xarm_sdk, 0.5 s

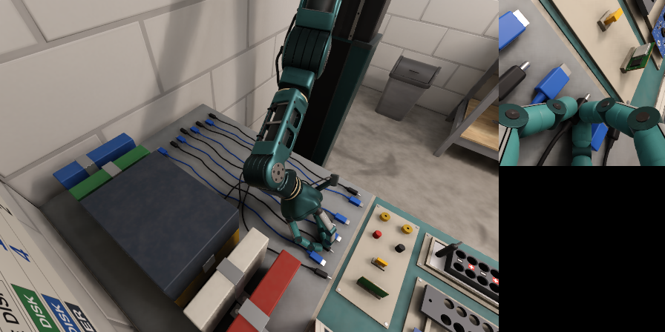R 458 265 18, 13 75 -65, 91 17 38, 7, tips 0 -14 151, 6 3 148, -13 7 152. Base. Camera 740 236 542, -53 -36 -77, -59 81 3
arm.set_servo_cartesian([457.9, 264.7, 18.4, 150.0, -41.2, 121.6])
arm.set_gripper_position(39)
arm.move_thumb(0.0, -13.9, 151.5)
arm.move_index(5.6, 3.2, 148.1)
arm.move_middle(-12.7, 7.4, 151.7)
base.move(0.0, 0.0, 0.0)

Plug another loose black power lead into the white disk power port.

arm.set_servo_cartesian([458.7, 262.2, 30.2, 149.9, -41.1, 118.5])
arm.set_gripper_position(0)
arm.move_thumb(0.0, -11.5, 150.4)
arm.move_index(8.4, 5.0, 149.7)
arm.move_middle(-8.0, 4.5, 150.0)
